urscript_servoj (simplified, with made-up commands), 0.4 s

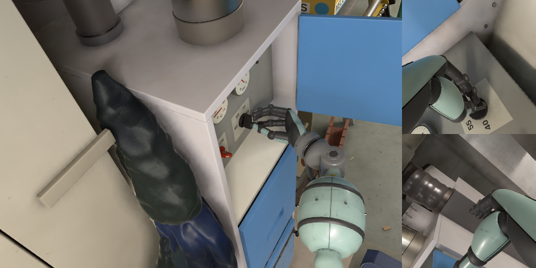R joints 87 51 -17 131 -117 94 -46, 440 -206 1509, 59 80 -7, 80 -60 -7, 96, tips 15 -12 123, 21 106 124, 4 106 125, -13 107 122. L joints 95 50 -89 119 9 -49 -7, 659 152 1272, 95 30 0, -30 95 4, 0, tips 15 -41 123, 25 -48 123, 4 -56 125, -12 -52 122. Torso joints 462. Camera 314 633 1897, 53 -44 -73, -77 -61 -19
right: servoj([1.5172, 0.8912, -0.3010, 2.2897, -2.0370, 1.6397, -0.8066])
right: rq_move(0)
right: set_thumb([0.015, -0.012, 0.123])
right: set_index([0.021, 0.106, 0.124])
right: set_middle([0.004, 0.106, 0.125])
right: set_ring([-0.013, 0.107, 0.122])
left: servoj([1.6655, 0.8804, -1.5491, 2.0714, 0.1597, -0.8575, -0.1177])
left: rq_move(255)
left: set_thumb([0.015, -0.041, 0.123])
left: set_index([0.025, -0.048, 0.123])
left: set_middle([0.004, -0.056, 0.125])
left: set_ring([-0.012, -0.052, 0.122])
set_torso([0.462])

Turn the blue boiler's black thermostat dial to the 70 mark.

right: servoj([1.5180, 0.8882, -0.3052, 2.2885, -2.0407, 1.6393, -0.8065])
left: servoj([1.8049, 0.8581, -1.6791, 2.0491, 0.3187, -0.8764, -0.4139])
left: set_thumb([0.019, -0.068, 0.108])
left: set_index([0.020, -0.037, 0.117])
left: set_middle([0.005, -0.048, 0.121])
left: set_ring([-0.011, -0.048, 0.120])
set_torso([0.463])
